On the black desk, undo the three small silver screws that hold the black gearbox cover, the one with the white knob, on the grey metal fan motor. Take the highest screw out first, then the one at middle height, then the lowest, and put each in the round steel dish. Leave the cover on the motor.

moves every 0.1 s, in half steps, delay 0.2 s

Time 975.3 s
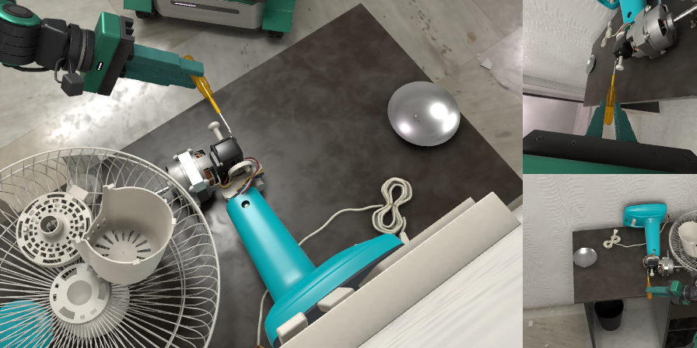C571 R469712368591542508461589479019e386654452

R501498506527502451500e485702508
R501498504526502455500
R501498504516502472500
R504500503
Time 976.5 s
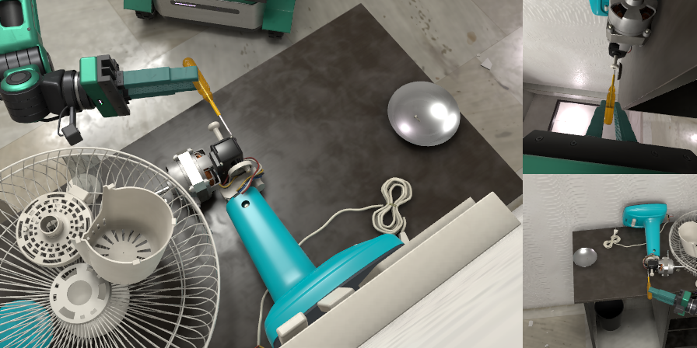C571 R470713368599497511502600503019e380694454

hold
R504496503
R504496501
R506496499
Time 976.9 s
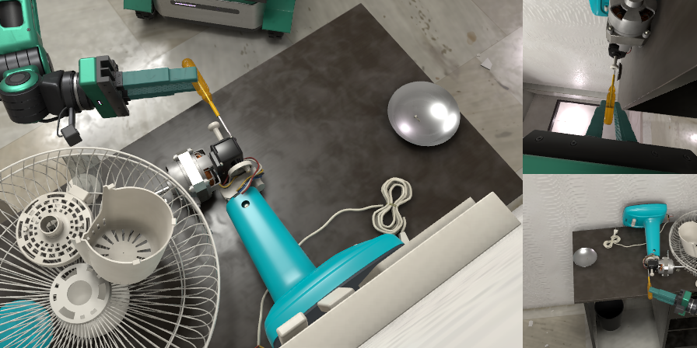C571 R469713367599497511502600503019e380695454

R506494499
R506494501
hold
hold
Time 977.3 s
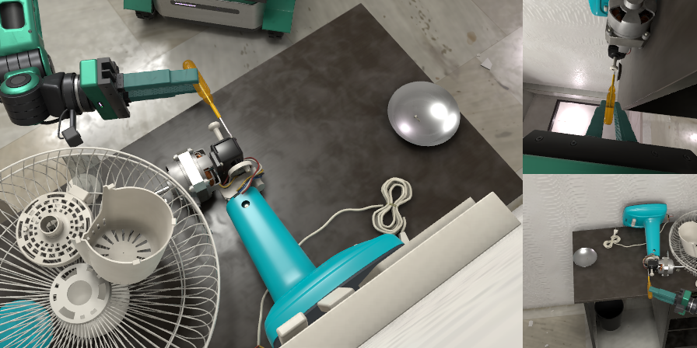C571 R470713367599498512502600503019e381695454

R506496501492500511500
R506496499484500526500
R508494499477500539500
R508496499472500547500e531376476
